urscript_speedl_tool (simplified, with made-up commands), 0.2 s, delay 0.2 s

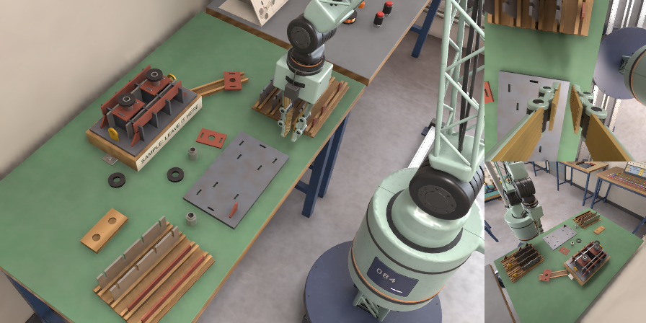R 171 1064 916, -3 100 -3, 84 1 -54, 19. Base. Camera 2001, 3 80 60, 100 -3 0

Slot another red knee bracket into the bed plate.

speedl(in_tool([0.207, 0.019, 0.009, 0.00, -0.01, -0.05]), a=5)
rq_move(227)
set_base([0.000, 0.000, 0.00])
